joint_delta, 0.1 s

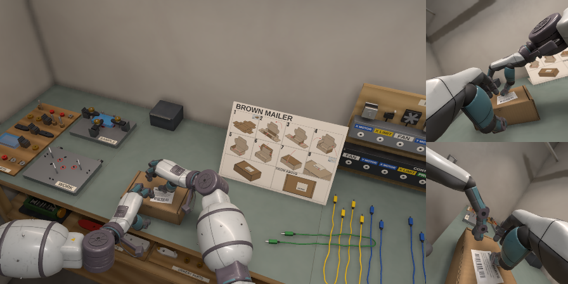R joints 78 22 -45 63 104 -49 -61, 923 4 98, 22 51 -83, 33 76 56, 30, tips 21 33 153, 30 83 154, 6 83 155. L joints 90 34 -90 108 -8 -73 105, 812 -3 93, 60 -16 -79, -80 -17 -58, 66, tips 21 -15 153, 30 -101 155, 5 -102 154. Torso joints 473. Base. Camera 201 -334 1009, 72 14 -68, 22 -97 3

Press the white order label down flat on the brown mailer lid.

R500500500501500500500499t501501500i500500500m500500500 L536506484495582554428501t500499500i500499500m500500500 B500500500
